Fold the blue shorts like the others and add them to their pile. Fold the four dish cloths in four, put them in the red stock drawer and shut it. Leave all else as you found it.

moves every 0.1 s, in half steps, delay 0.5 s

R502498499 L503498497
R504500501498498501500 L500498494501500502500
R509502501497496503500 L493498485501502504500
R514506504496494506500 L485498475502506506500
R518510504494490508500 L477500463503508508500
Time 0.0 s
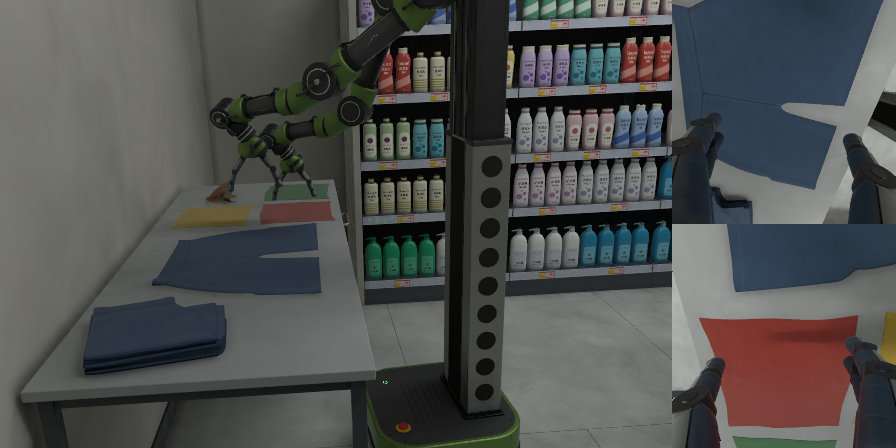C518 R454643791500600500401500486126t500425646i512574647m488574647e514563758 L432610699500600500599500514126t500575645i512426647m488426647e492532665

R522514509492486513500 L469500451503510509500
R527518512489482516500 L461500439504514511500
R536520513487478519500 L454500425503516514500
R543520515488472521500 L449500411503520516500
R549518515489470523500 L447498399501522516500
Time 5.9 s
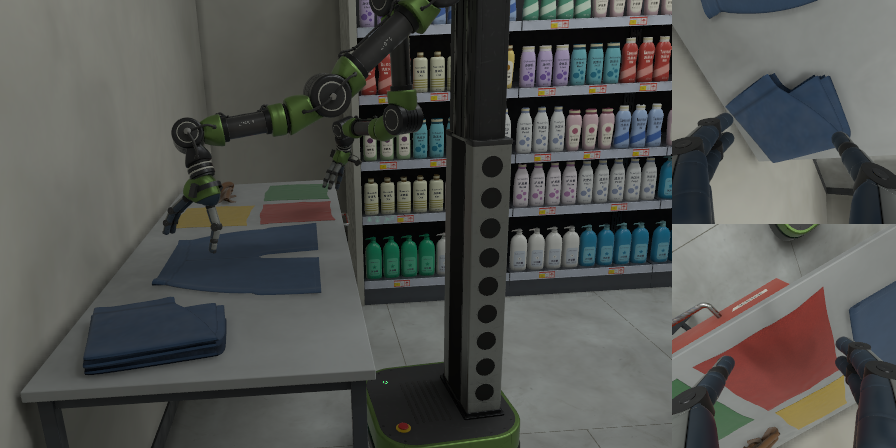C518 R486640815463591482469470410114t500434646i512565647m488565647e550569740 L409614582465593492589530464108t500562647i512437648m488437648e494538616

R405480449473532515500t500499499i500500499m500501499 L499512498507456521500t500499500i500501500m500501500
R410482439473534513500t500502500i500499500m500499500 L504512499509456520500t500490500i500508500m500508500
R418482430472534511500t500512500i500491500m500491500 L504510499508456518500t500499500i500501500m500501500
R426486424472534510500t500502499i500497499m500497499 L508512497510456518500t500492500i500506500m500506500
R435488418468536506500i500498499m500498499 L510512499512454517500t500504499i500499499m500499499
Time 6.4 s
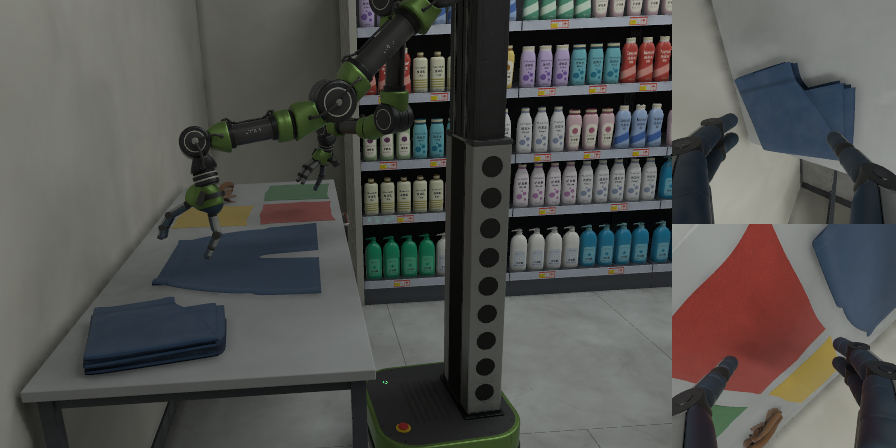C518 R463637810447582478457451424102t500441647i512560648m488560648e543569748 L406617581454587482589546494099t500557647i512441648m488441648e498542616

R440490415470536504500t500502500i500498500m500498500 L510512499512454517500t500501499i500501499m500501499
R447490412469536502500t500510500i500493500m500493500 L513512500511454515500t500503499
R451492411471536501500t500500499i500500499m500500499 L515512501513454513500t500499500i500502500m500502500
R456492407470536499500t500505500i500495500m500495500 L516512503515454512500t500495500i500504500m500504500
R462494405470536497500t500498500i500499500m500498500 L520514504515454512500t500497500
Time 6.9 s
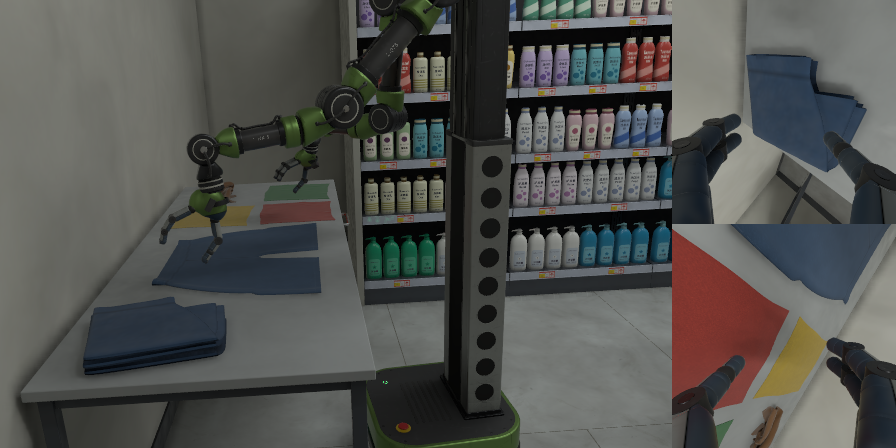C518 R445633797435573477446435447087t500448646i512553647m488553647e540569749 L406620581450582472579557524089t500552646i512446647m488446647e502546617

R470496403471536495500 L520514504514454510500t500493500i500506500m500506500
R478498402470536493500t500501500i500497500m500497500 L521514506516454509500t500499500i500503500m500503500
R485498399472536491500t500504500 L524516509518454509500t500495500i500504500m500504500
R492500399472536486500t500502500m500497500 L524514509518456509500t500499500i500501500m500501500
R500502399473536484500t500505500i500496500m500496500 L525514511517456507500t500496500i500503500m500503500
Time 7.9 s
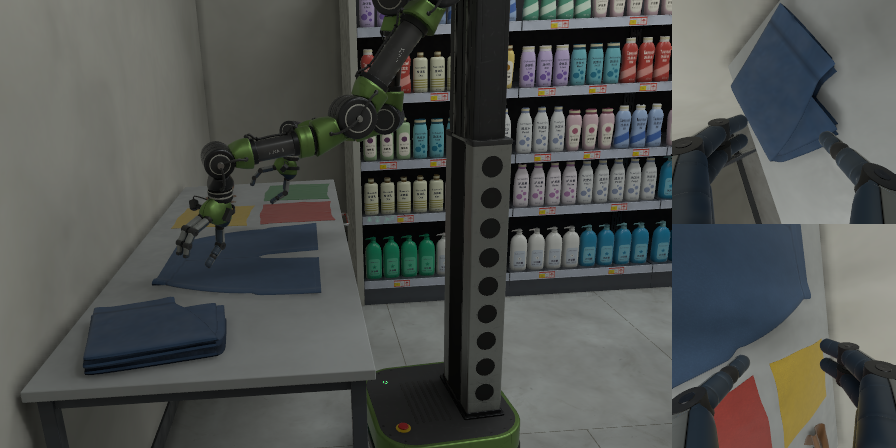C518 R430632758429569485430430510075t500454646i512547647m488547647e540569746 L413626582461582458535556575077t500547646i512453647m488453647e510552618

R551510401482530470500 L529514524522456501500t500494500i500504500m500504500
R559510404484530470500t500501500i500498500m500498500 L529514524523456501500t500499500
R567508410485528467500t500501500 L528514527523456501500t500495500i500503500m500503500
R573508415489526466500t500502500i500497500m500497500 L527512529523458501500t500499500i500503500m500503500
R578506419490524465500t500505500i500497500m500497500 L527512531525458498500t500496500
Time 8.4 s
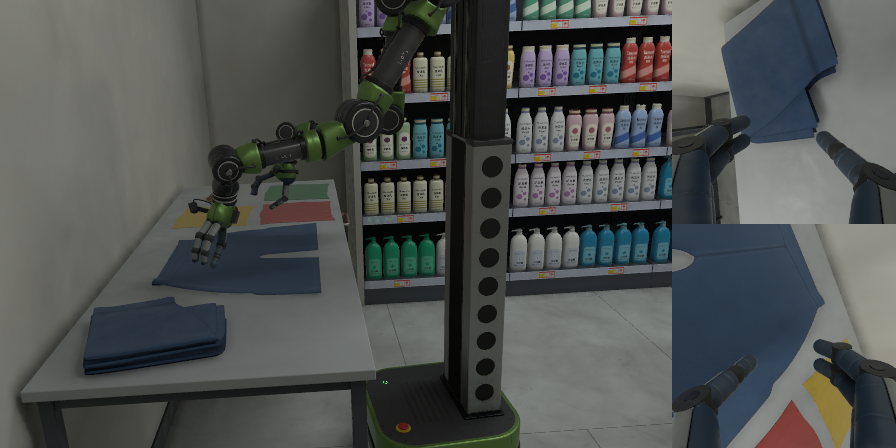C518 R434634737438578490425445538061t500461645i512540647m488540647e542569745 L418629585472586458506545589069t500543645i512457646m488457646e514555619

R582506424493524466500t500503500 L528510533527458497500t500499500i500503500m500503500
R586504429495524466500t500506499i500495499m500495499 L527510535527458497500t500495500i500503500m500503500
R592504434495522466500t500501500i500498500m500498500 L527510537527458497500t500499500i500503500m500503500
R595502439497520465500t500504500i500497500m500497500 L526508540527460497500t500495500i500504500m500504500
R597498442499518465500t500500501i500500501m500499500 L523504539528460497500t500499500i500503500m500503500
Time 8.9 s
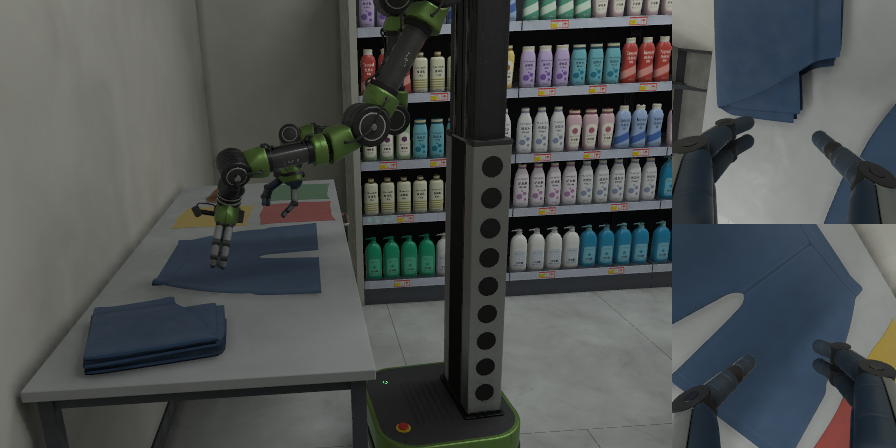C518 R447636718455589493426467558060t500461646i512538647m488538647e545570745 L424633591484593466477530593061t500539645i512461647m488461647e518557620

R591496451501516466500i500499500 L523504539528464495500t500496500
R583496459503514470500t500499500i500499500 L520502535524468496500t500499500i500501500m500501500
R572496470502512474500 L515500531520472496500t500501500i500501500m500501500
R562494477503510478500 L513500527518476496500t500501500
R549494484503508484500 L511498521514482497500i500501500m500501500
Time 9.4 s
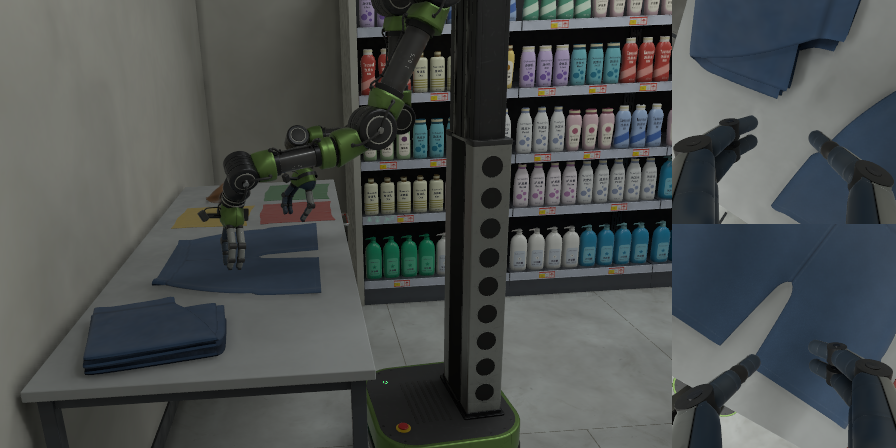C518 R466637704477597496430486570051t500466645i512534647m488534647e548570745 L429635598494598481451514586053t500535646i512465647m488465647e522560622

R536496488503504489500 L510498516512488498500
R523498492
R512500498501502496500 L502498506504496499500
R506500500
hold
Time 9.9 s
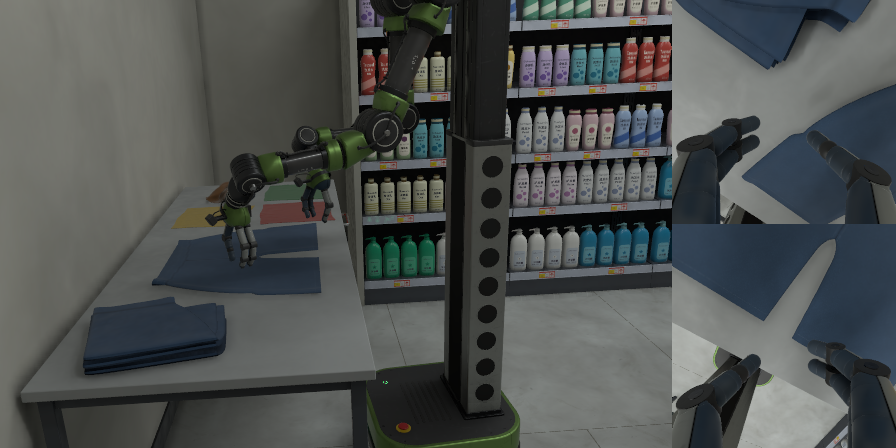C518 R482636697496600500436498577051t500466646i512534647m488534646e551569747 L433636605499600496434502575051t500534646i512466647m488466647e525561622

hold
hold
B501500497
B505500489
B511499477
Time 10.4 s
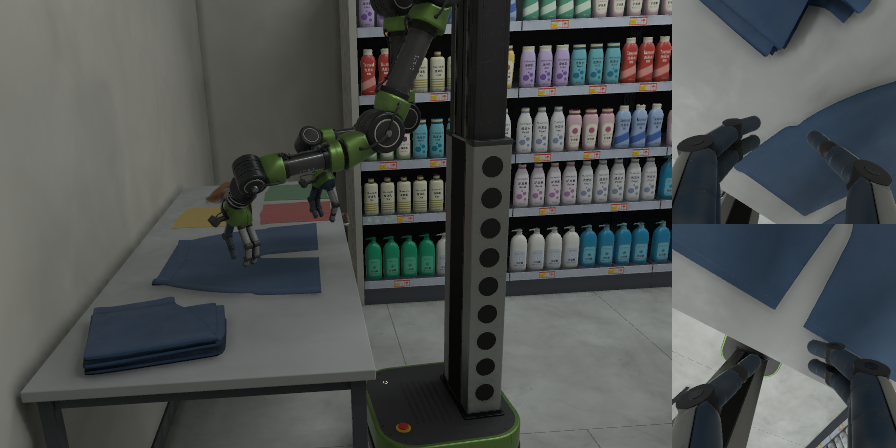C518 R485636695500600501437499578051t500466646i512534647m488534646e551569747 L433636607500600500430500572050t500534646i512466647m488466647e525561622

B516499464
B521498453
B525497444
B529497436
B531497430
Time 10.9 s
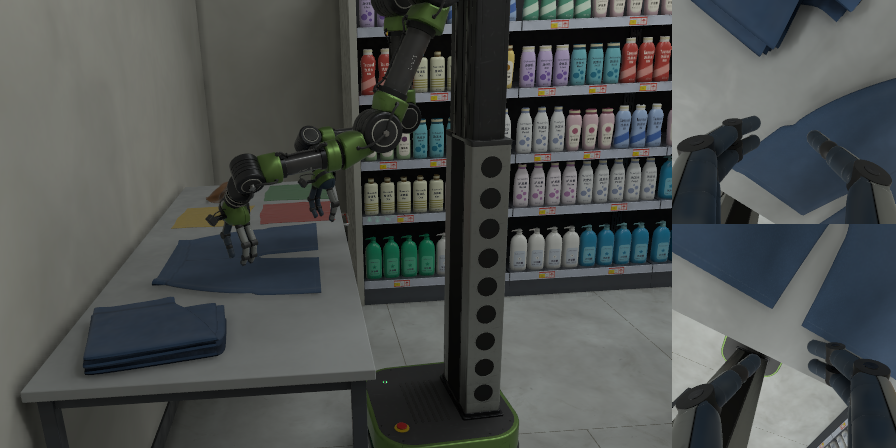C518 R484636698500600501440499580051t500466646i512534647m488534646e551569748 L429635611500600500433500574050t500534646i512466647m488466647e520561624

B533496425
B533495423
B533496424
B532496426
R503498501 B531496430
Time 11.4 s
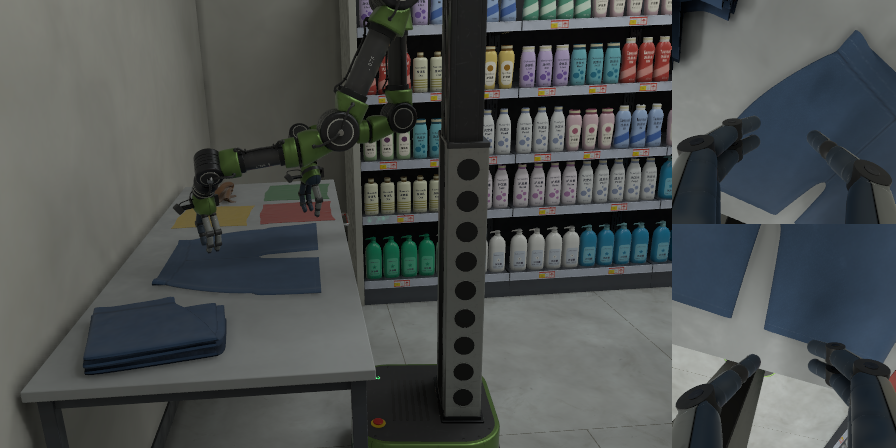C518 R472636718500600501459500591051t500466646i512534647m488534646e549569752 L399636645501600500451500587050t500534646i512466647m488466647e492561637

B528497437
B524498445
B520498454
L505496496 B515499465
B510499477
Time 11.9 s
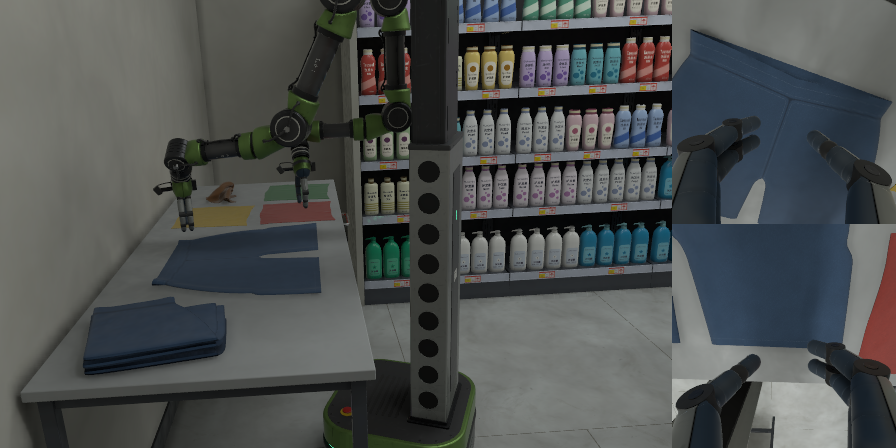C518 R466636746501600500486500599051t500466646i512534647m488534646e549569757 L375636697501600500477500597050t500534646i512466647m488467647e462561664

B505500489
hold
hold
hold
hold
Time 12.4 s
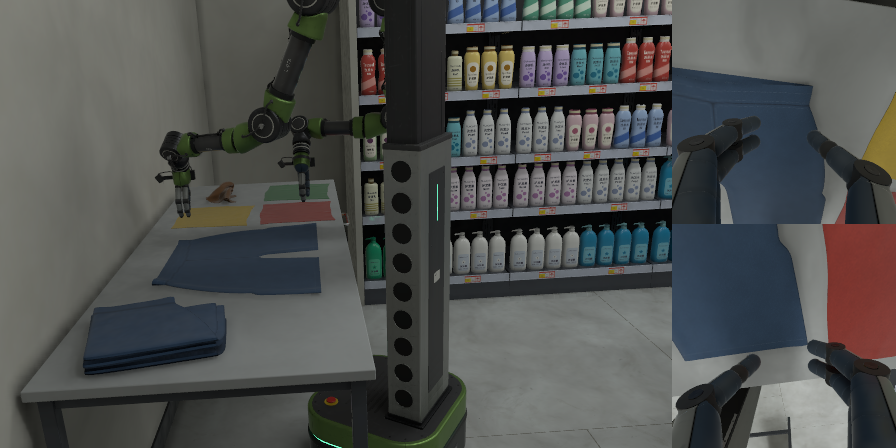C518 R465636763501600500502500600051t500466646i512534647m488534646e549569760 L369636728500600500493500600050t500534646i512467647m488467647e450561681

hold
hold
hold
hold
hold
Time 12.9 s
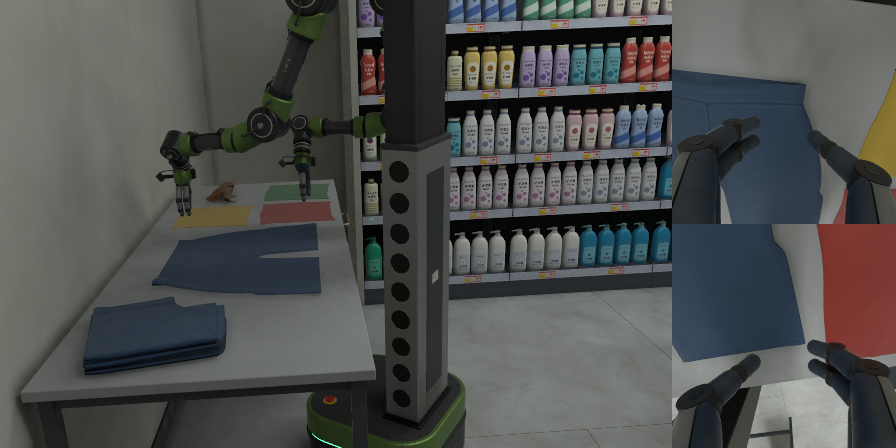C518 R466636763500600501502499600051t500466646i512534647m488534646e549569760 L369636728500600500493500600050t500534646i512467647m488467647e449561682

R502502499 L502500499
R502514499e498514501 L502512499e496512501
R500528500e498530501 L502528499e496528501
R502538499e498542501 L502538499e498542501
R502534499e498540501 L502534499e498538501
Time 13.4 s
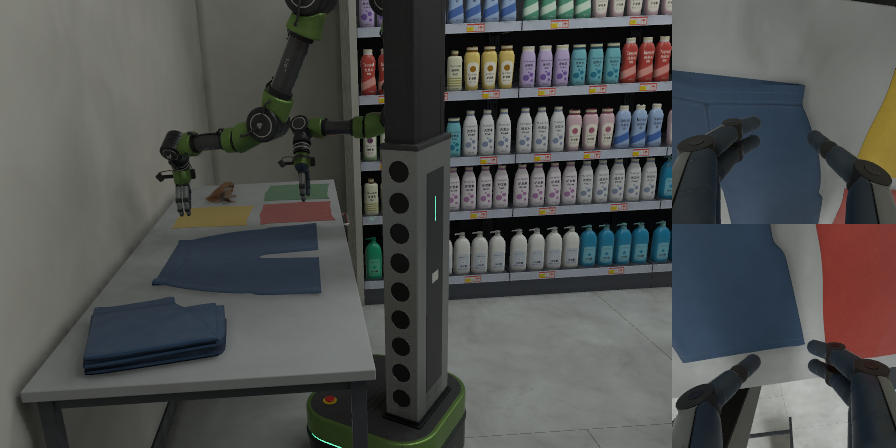C518 R465636763501600500502500600051t500466646i512534647m488534646e549569760 L368636729500600500493500600050t500534646i512467647m488467647e449561682

R502522499 L502520499
L502508499
hold
hold
hold
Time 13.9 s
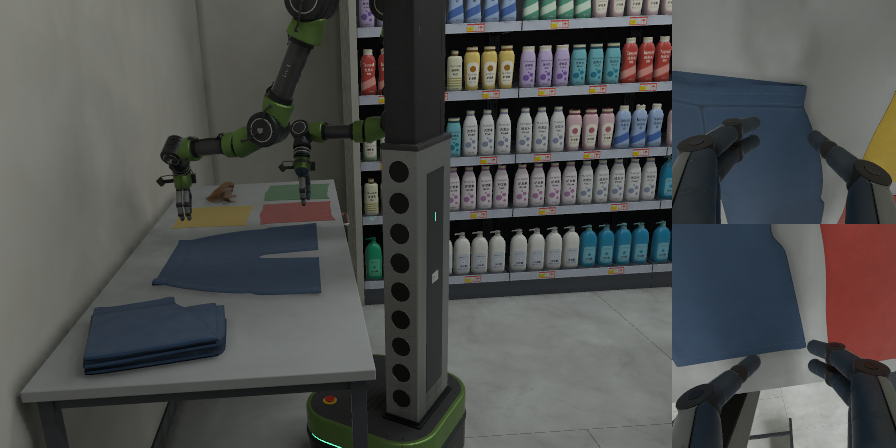C518 R465641763501600500502500600051t500466646i512534647m488534646e549575760 L368641729501600500493500600050t500534646i512467647m488467647e449566682

R501508502500498500500 L501508502
R501518504 L501518504
R501532504500496500500 L501532508
R502542506500494500500 L501544508
R502550506500492500500 L499550511
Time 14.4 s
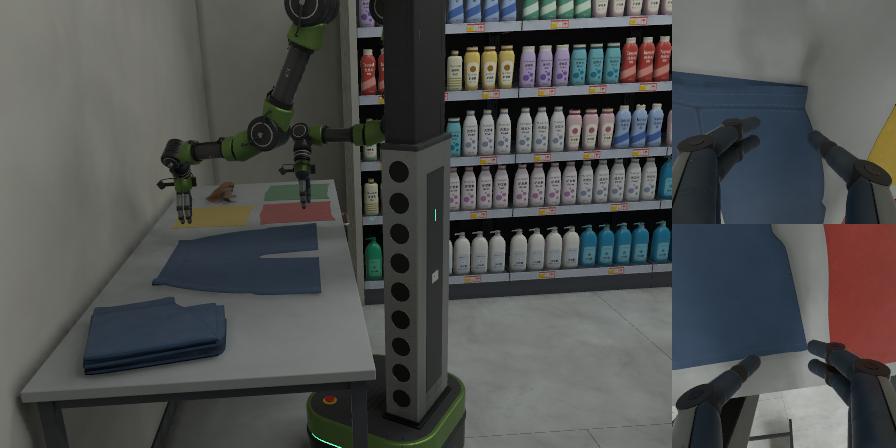C518 R465643763501600500502500600051t500466646i512534647m488534646e549576760 L368642729500600500493500600050t500534646i512467647m488467647e449568682

R500552506499490503500 L499554511
R500554506499490503500 L497554511
R502552506 L499552511
R502546506500494500500 L499544511
R501534504500494500500 L501534508
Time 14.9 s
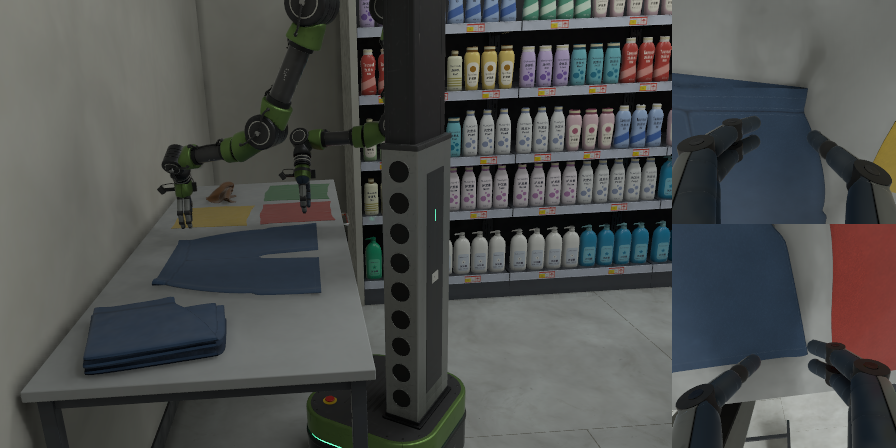C518 R465649764501600500499500600051t500466646i512534647m488534646e547576761 L368649730501600500493500600050t500534646i512467647m488467647e446566683

R501520502 L501520504
R501510502
hold
hold
R502498499
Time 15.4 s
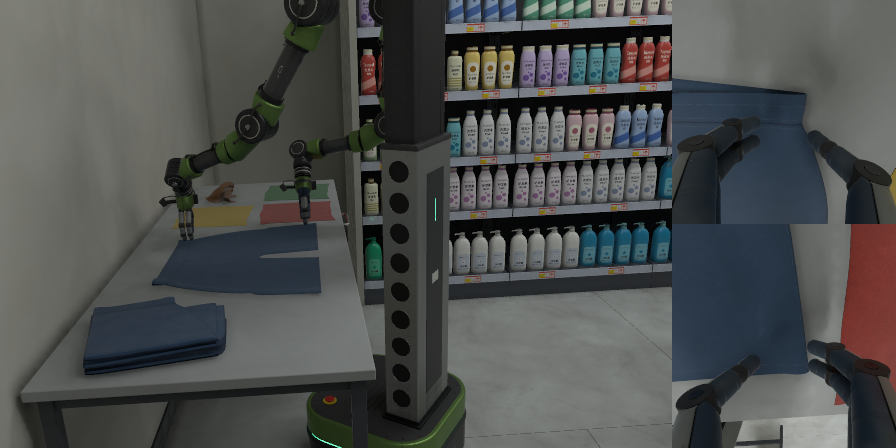C518 R465659765500600500494500600051t500466646i512534647m488534646e543576762 L367660732501600500493500600050t500534646i512467647m488467647e439562687

hold
R502500499 L502500499
R502502499 L502502499
R502504499 L502504499
R502506499 L502506499
R502506499 L502506499
R502506499 L502504499
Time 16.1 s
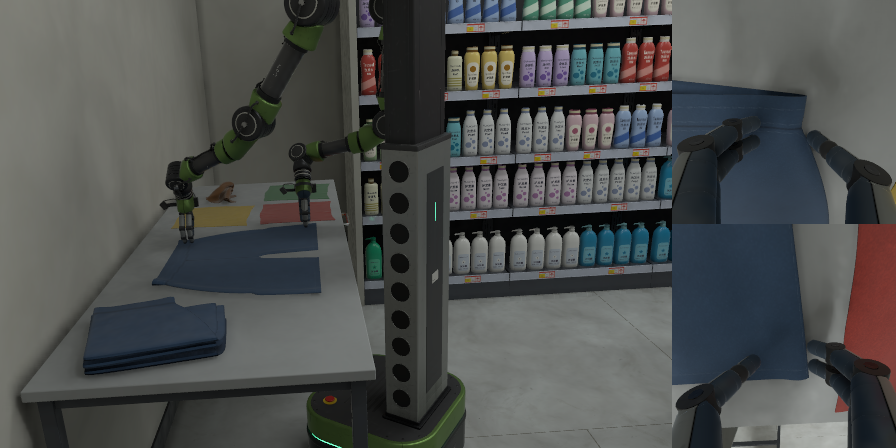C518 R465661765500600500493500600051t500466646i512534647m488534646e542576762 L367661733500600500493500600050t500534646i512467647m488467647e437561687

R502506499 L504506499
L504506499
R502504499 L504506499
R502506499 L502506499
R502506499 L502506499
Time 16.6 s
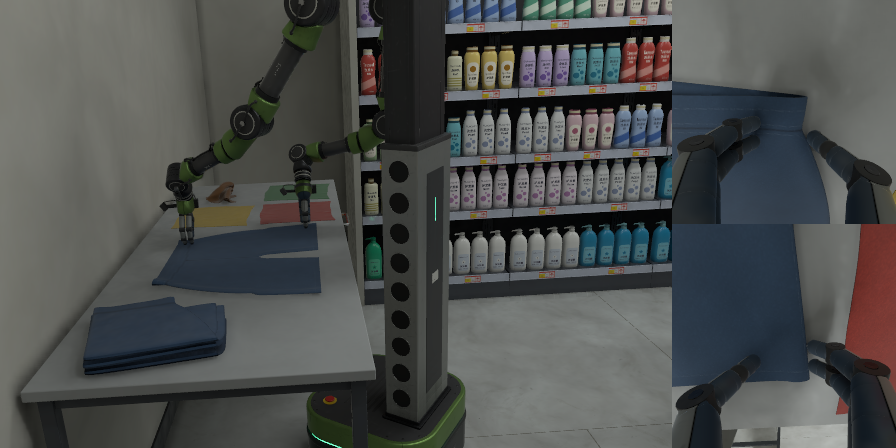C518 R465662765500600500493500600051t500466646i512534647m488534646e542576762 L367662733500600500493500600050t500534646i512467647m488467647e436559688

R502506499
hold
hold
hold
R502502499
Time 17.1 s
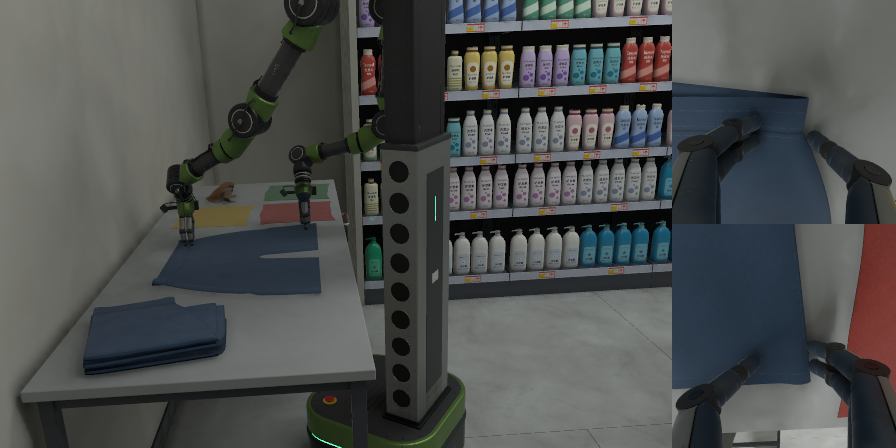C518 R465663765500600500493500600051t500466646i512534647m488534646e541576762 L367664733500600500493500600050t500534646i512467646m488467647e434558689

L504502499i500501501
R502504499 L504502499503500501500
hold
hold
L504502499
Lm500501501
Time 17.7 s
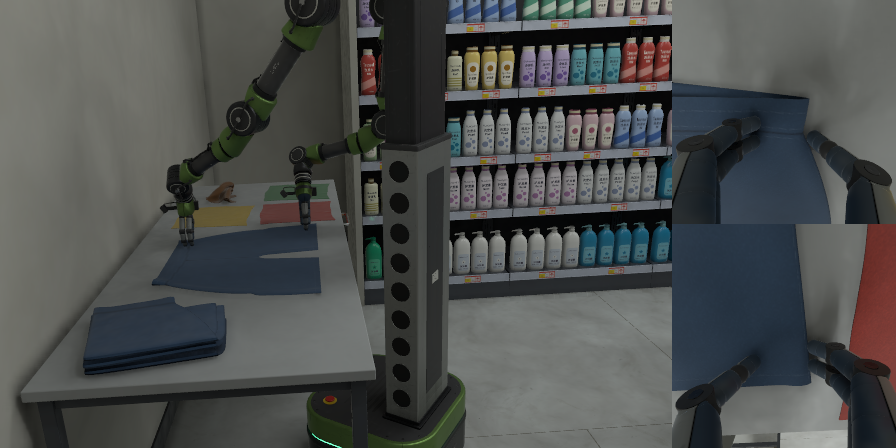C518 R465664765500600500493500600051t500466645i512534647m488534646e541576762 L367664733500600499493501600050t500534646i512467646m488467646e433557689

hold
R502504499t500502500i500497500m500497500
Rt500507499i500494499m500495499 L503502497t500495499i500504499m500504499
R501504497t500516497i500488498m500488498 L504502494t500497500i500503500m500504500
R501504496t500526492i500481495m500481495 L504502494t500494499i500505499m500505499
R502504493t500528490i500478494m500478494 L504502494t500485496i500512498m500513497
R502502493t500519493m500484496 L504502492t500474491i500521495m500521494
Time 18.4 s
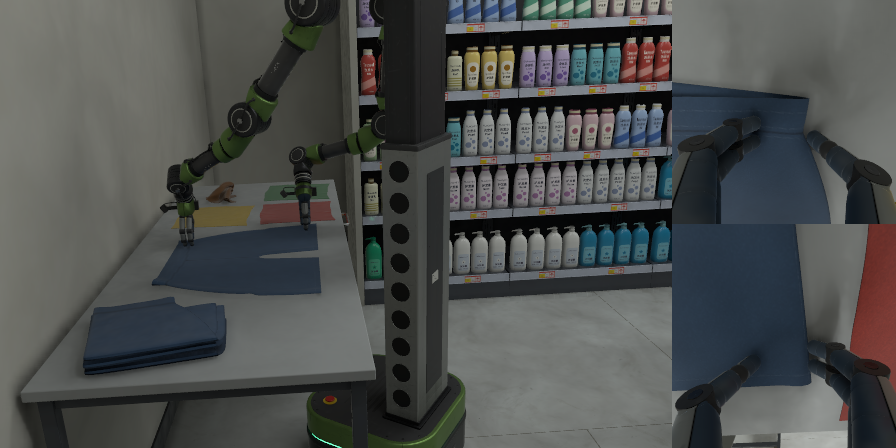C518 R465664765500600499493501600050t500466645i512533647m488533646e541576762 L367664733500600499493501600050t500534646i512467647m488467647e434558689

R502500493t500507498i500492498m500492499 Lt500473489i500523494m500523493
R502500493t500498503i500500501m500500502 L504500492t500481492i500518495m500518495
R504502492t500490506i500507503m500506503 L504500492t500494499i500509498m500508499
R504502492t500484507i500511505m500510504 L504500492t500520510i500486506m500486506
R504504492t500487506i500509504 L504502492t500517509i500486506m500486506
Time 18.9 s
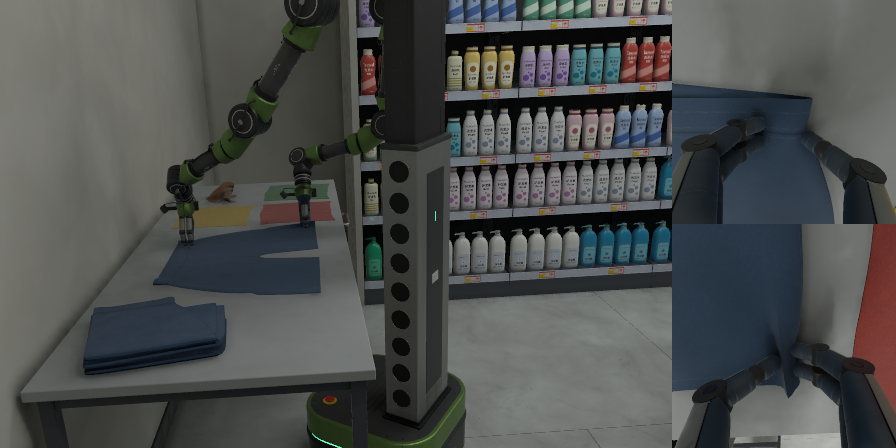C518 R465665764500600500493500600001t500493637i512511642m488512641e541576762 L367664732500600500493500600024t500519642i512478644m488478644e435559688

Rt500488505i500506503m500507503 L504504492t500516507m500488505
R503508495t500493503 L504508492t500506503i500494503m500495503
R502508493t500501500i500497499m500497499 L504508492t500500501i500499501m500500501
R502508493t500509497i500491497m500491497 L503506491t500494499i500503500m500504500
R503506491t500517492i500484494m500484494 L505506490t500486495i500509498m500510497
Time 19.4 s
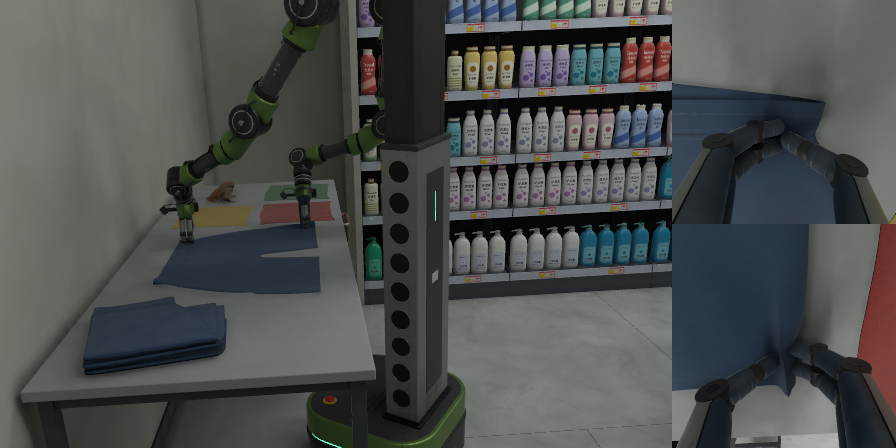C518 R465664763500600500493500600017t500483643i512518645m488518645e541576762 L367664730500600500493500600011t500514642i512487644m488486644e435559687

Rt500522489i500481493m500480493 L505506490t500479490i500515495m500516494
R502500493t500519490i500483493m500483493 L505504490t500481490i500515494m500515494
R502500493t500515493 L505502490t500485492i500513495m500513495
R502502493m500485494 L505502490t500486493
R502504493t500516492i500486494 L506502492t500486493i500513495m500512495
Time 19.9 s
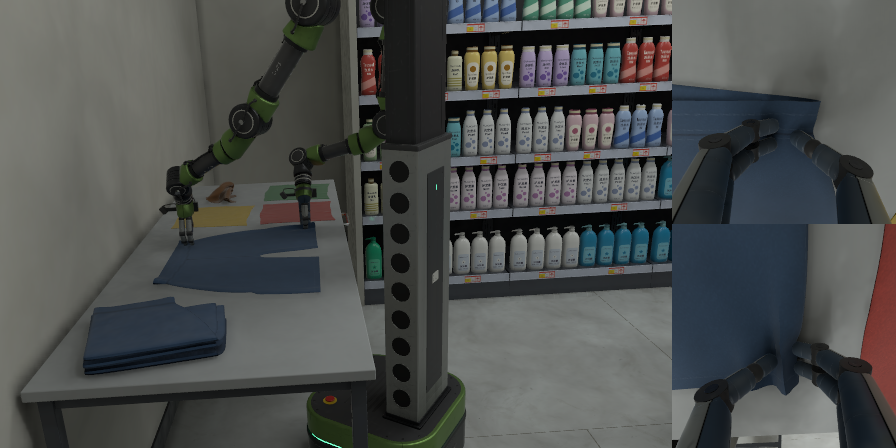C518 R465665762500600500493500600006t500489641i512513644m488513644e541576762 L367664729500600500493500600006t500512642i512488644m488488644e435559687

R502504493 L504502492t500486493i500513494m500512495
R502504493i500485494 L504504492t500486493i500514494m500513495
Lt500485493
Rm500484494 Lt500485492m500513494
Rt500517491 L503504495t500484491i500514493
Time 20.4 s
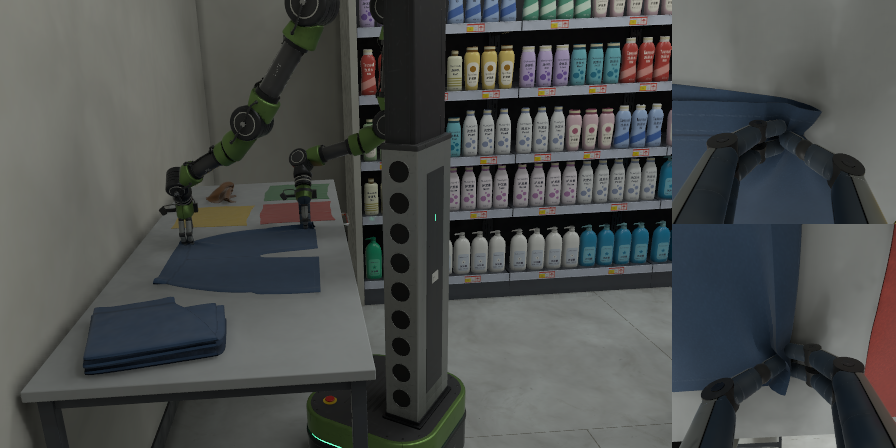C518 R465665761500600500493500600000t500494640i512509643m488510643e542576762 L367664728500600500493500600000t500504639i512494643m488494642e436560686

Rm500484493 Lt500484491i500515493m500514493
Ri500485493
hold
L503504497
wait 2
L501496497
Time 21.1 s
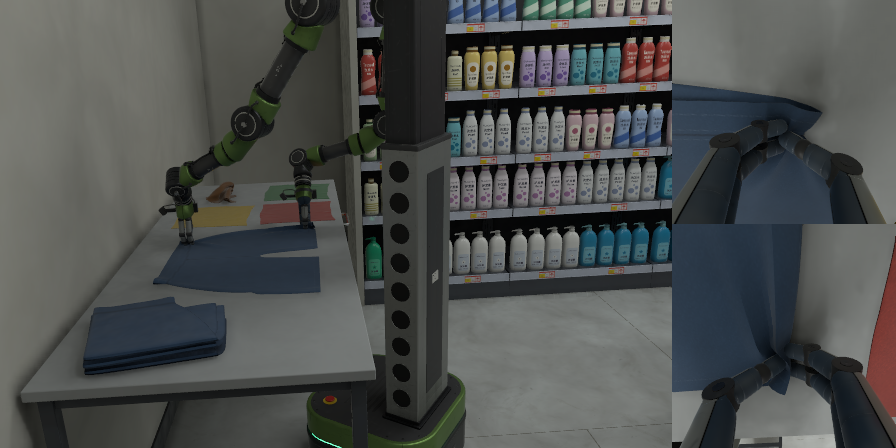C518 R465665760500600500493500600000t500494640i512509644m488510644e542576762 L367664727500600500493500600000t500504640i512495644m488496643e437561685

L503492497
L503484497t500484491
L503476497i500515493m500513494
L501474497t500485492i500514493
L502476499
L502484499m500514493
Lt500485491i500514493
hold
Lm500515493
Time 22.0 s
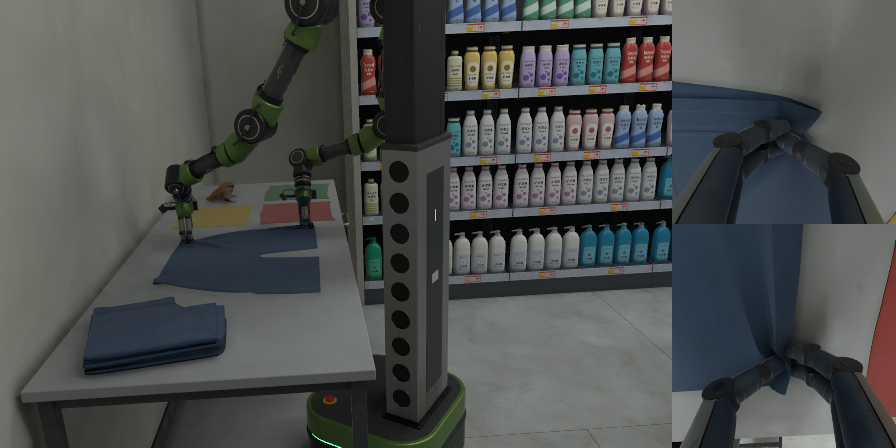C518 R465665760500600500493500600000t500494640i512509644m488510644e542576762 L368661727500600500493500600000t500501639i512498643m488497643e440563684

Li500514492
Lt500484491
Li500514492m500515492
hold
L500498500t500484490i500515492
Lm500515492
hold
L502500499m500515492
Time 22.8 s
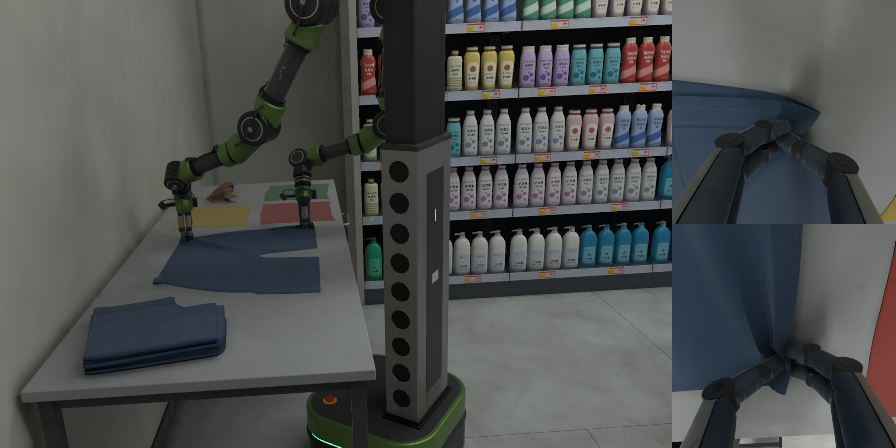C518 R465665760500600500493500600000t500494640i512509644m488510644e542576762 L368659727500600500493500600000t500500640i512498644m488497644e442564684

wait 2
R502500499
hold
Lm500514492
Rm500483493 Li500514492
Lt500486490
Lm500513492
Lt500493494i500507496m500506496
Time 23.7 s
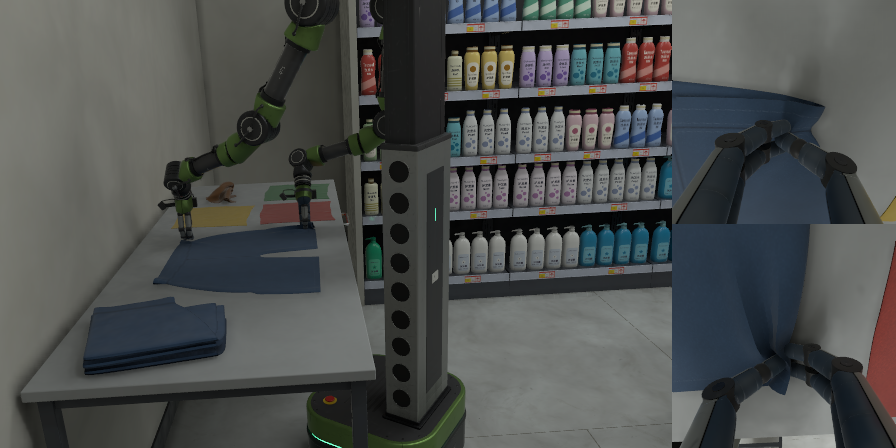C518 R465665760500600500493500600000t500493641i512509644m488510644e542576762 L367659727500600500493500600000t500499639i512498644m488498643e441564684

Ri500484493 L503498501t500514503i500487502m500487502
L503498503498500501500t500533506i500471504m500475504
L502496506t500532506i500465504m500468504
Rt500518490 L502496506496500499500t500529503i500473502m500473502
L503496508496500499500i500486500
L503496508496500499500t500507500m500493500
L503496508496500499500m500498500
L503496509496500499500i500500499
L503496509496500499500
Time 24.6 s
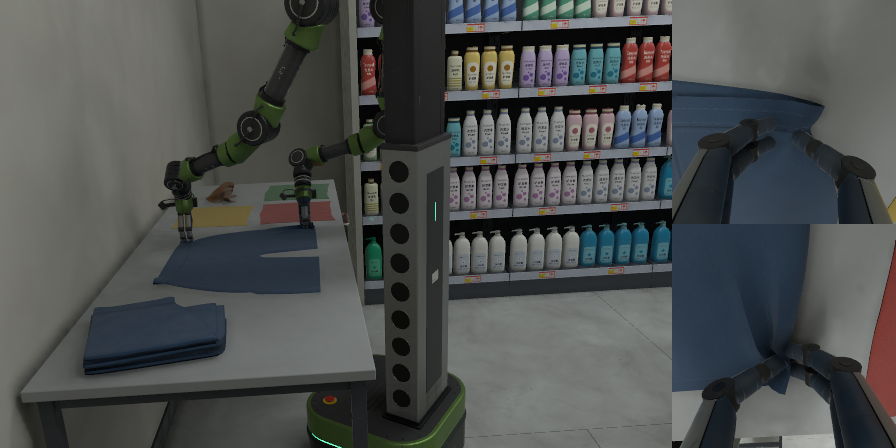C518 R465665760500600500493500600000t500493641i512508644m488510644e542576762 L367659728500600499493501600038t500528645i512472648m488474647e441563684

L503496508496500499500i500501500
L502496506496500499500t500499501i500501500m500501500
L502498506
hold
L501498504498500501500
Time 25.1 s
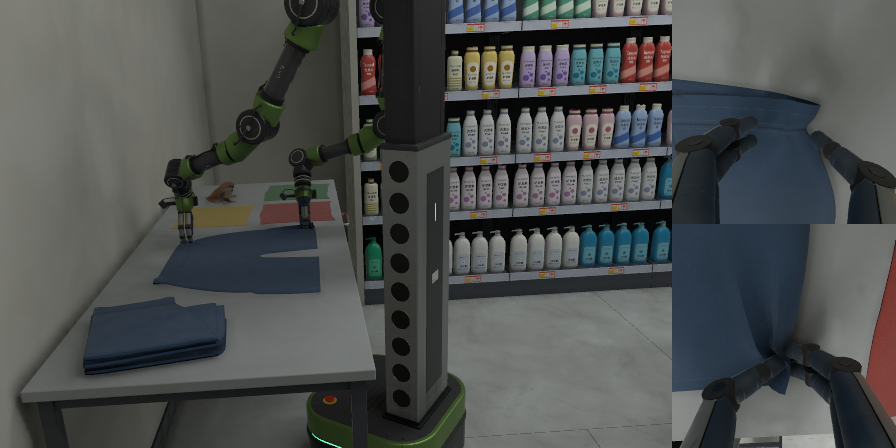C518 R465665760500600500493500600000t500493641i512508644m488510644e542576762 L368659729501600496493504600057t500538645i512463647m488463647e440563686

L503500501
L503502501
L502504499
L502506499
L502510499
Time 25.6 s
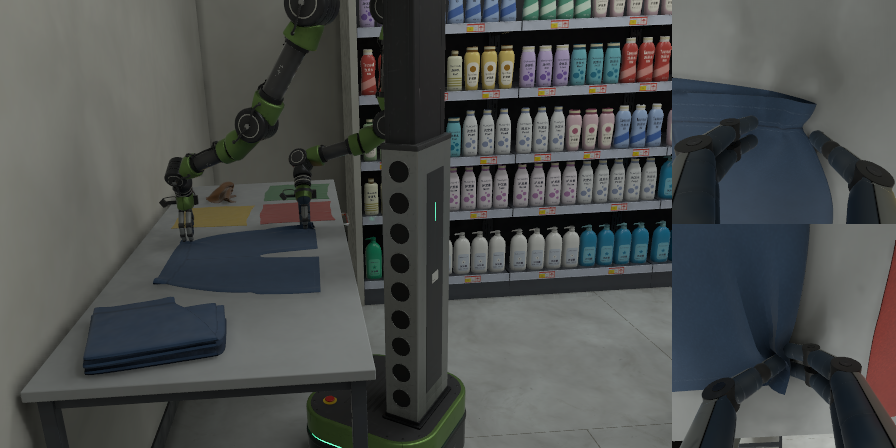C518 R465665760500600500493500600000t500493641i512508644m488510644e542576762 L368659730501600494493506600056t500537646i512464647m488464647e439562687

L502512499
L502512499
L502510499
hold
hold
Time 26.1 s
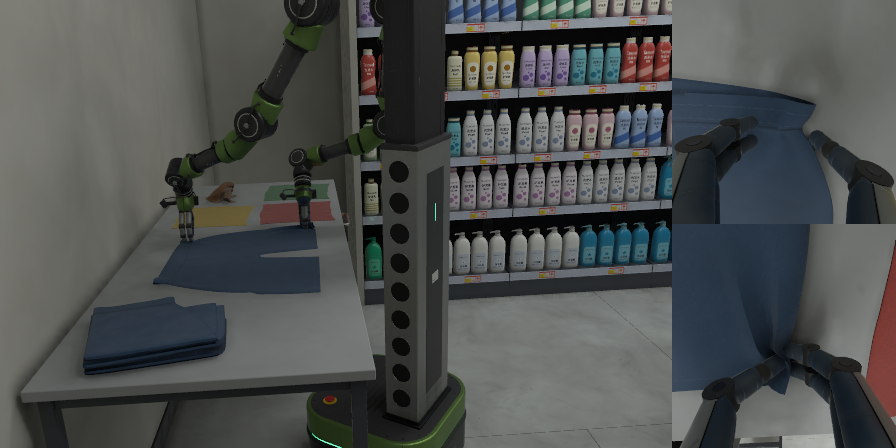C518 R465665760500600500493500600000t500493641i512508644m488510644e542576762 L367660731501600493493507600056t500537646i512464647m488464647e438561688

hold
hold
hold
L504500499
L504504499
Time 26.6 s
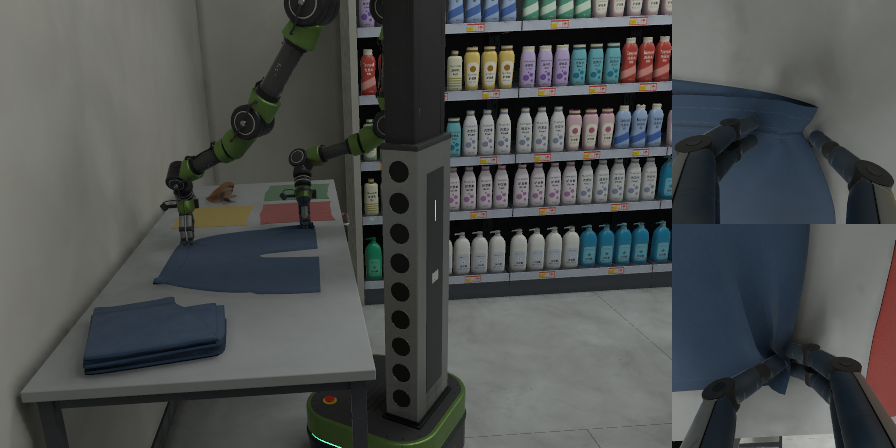C518 R465665760500600500493500600000t500493641i512508644m488510644e542576762 L367662731501600493493507600056t500537646i512464647m488464647e436560688

L504506499
L502506499
L502506499
L502506499
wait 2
Lt500501500
hold
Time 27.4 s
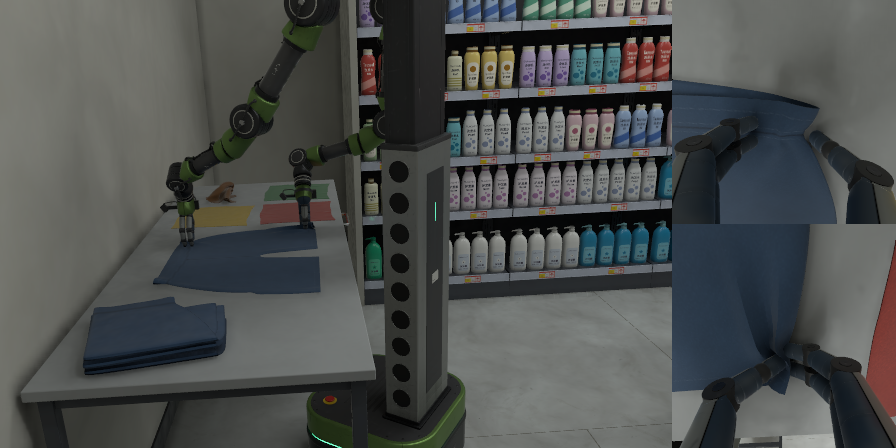C518 R465665760500600500493500600000t500493641i512508644m488510644e542576762 L368663731501600493493507600055t500537646i512464647m488464647e435559689

hold
L503502497
Lt500502500
hold
hold
hold
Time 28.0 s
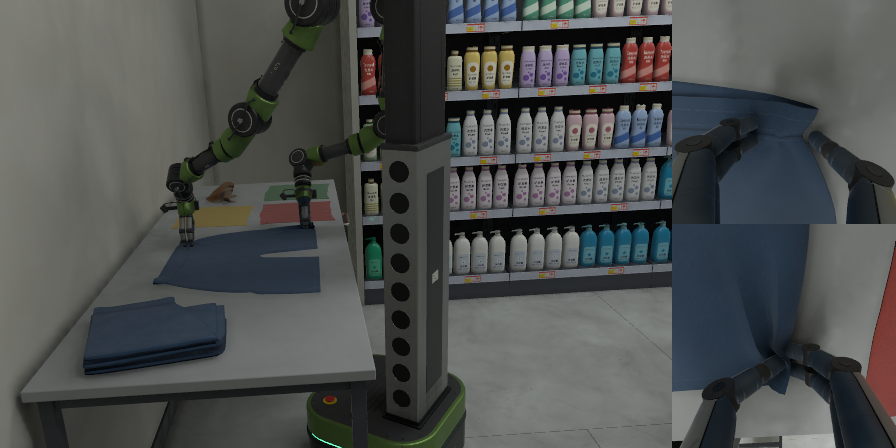C518 R465665760500600500493500600000t500493641i512508644m488510644e542576762 L367664731501600494493506600055t500536645i512464647m488464647e434558689

Lt500501501
L503504497t500500501i500501500m500501500
Lt500494500i500505500m500505499
L504504494t500487498i500510498m500511498
L504504492t500477494i500518496m500518496
L503504491496500499500t500479494i500517496m500517496
Lt500487497i500513498m500512498
L502500493t500499502i500505501m500504501
Lt500505504i500499502m500499502
L504502492498500501500
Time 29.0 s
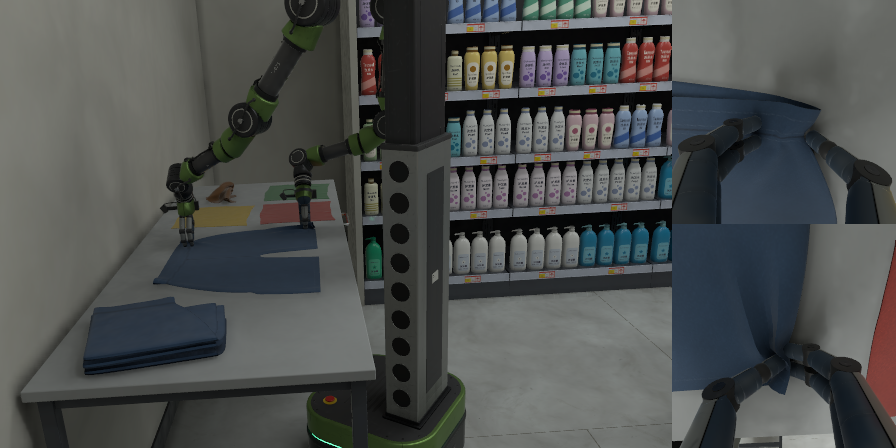C518 R465665760500600500493500600000t500493641i512508644m488509644e542576762 L368664730501600494493506600036t500526643i512472645m488473645e435559689

L504504492497500499500t500506503i500496502m500496502
L504506492496500499500t500507503m500496502
L503506491t500507503i500496502m500495502
L505506490496500499500t500505502i500499501m500499501
R500500500 L505504490t500505503
